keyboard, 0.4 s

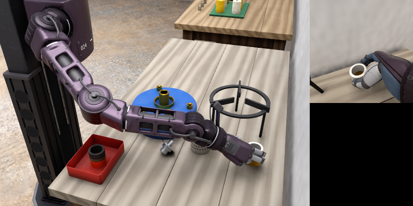R 259 623 682, 63 62 47, 60 0 -80, 40, tips 13 12 104, 20 65 105, 5 65 105, -8 34 52, -17 33 47. Base. Camera 1474, -2 55 83, 100 3 0

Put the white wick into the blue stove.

> a7 r76 w13 q1 x15 ring 0 0 -2 little -1 0 -2
